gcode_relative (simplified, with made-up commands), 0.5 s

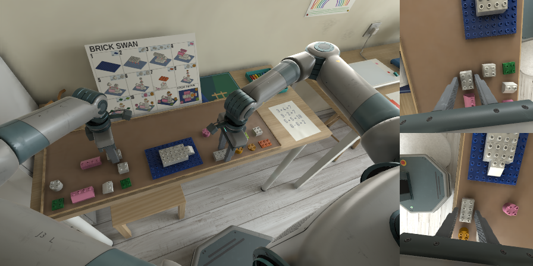R 457 -73 32, 0 0 -100, 99 -17 0, 45. L 640 293 32, 0 0 -100, -99 11 0, 45. Camera 167 268 713, 49 -36 -80, -50 -86 8

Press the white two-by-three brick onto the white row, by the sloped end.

T1 G91 G1 X0.3 Y1.0 Z-0.7 A0.1 B-0.4 C0.0 S19.5
T2 G91 G1 X0.4 Y0.7 Z-0.1 A0.0 B0.0 C0.0 S19.5
